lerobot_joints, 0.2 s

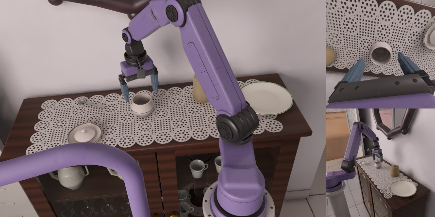R joints 25 -45 31 97 0 52 16, 502 81 96, 0 0 -100, -7 100 0, 94. Camera -377 272 771, 73 -22 -65, -35 -93 -8
{"j1.pos": 24.7, "j2.pos": -44.5, "j3.pos": 31.4, "j4.pos": 96.5, "j5.pos": 0.1, "j6.pos": 51.7, "j7.pos": 15.6, "grip.pos": 100}

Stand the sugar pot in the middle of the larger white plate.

{"j1.pos": 24.8, "j2.pos": -44.6, "j3.pos": 34.3, "j4.pos": 97.9, "j5.pos": 0.1, "j6.pos": 47.4, "j7.pos": 15.7, "grip.pos": 100}
